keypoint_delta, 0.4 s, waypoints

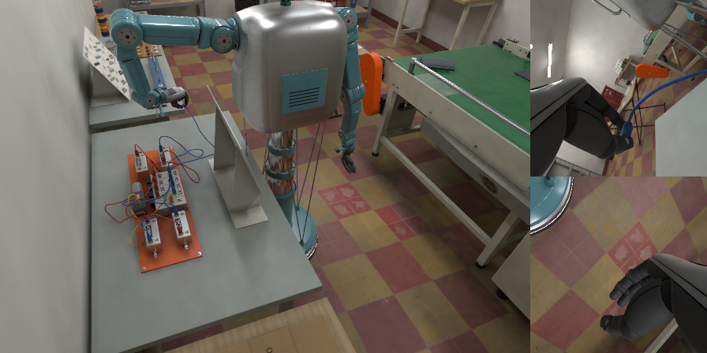R 483 1225 1424, 45 70 -55, -17 67 72, 25, tips 15 27 124, 21 67 125, 4 67 126. L -339 793 1348, 12 83 55, -71 46 -54, 3, tips 13 -33 124, 16 -57 126, 7 -45 63. Base. Camera 1795, 1 67 75, 100 -2 0

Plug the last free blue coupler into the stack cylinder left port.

R500500500501497497499503503t500500500i500500500m500500499 L489482469515495503499496504t502492498i501508497m500500500 B500500500
